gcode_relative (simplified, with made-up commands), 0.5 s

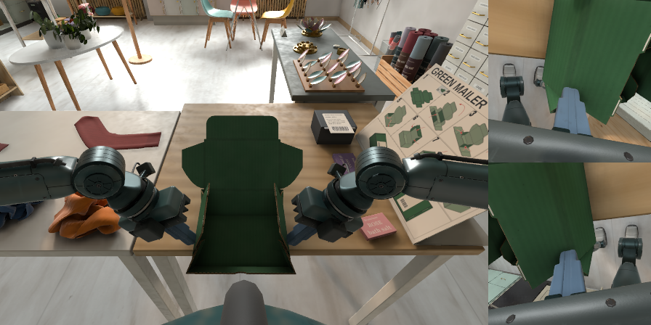R 357 -99 94, 0 47 -88, -1 -88 -47, 0. L 357 109 96, 0 -47 -88, 0 -88 47, 0. Base. Head 0 43. Camera 112 0 528, 73 0 -68, 0 -100 0

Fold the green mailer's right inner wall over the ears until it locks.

T1 G91 G1 X-0.8 Y-71.7 Z-32.2
T2 G91 G1 X1.9 Y71.9 Z-32.3
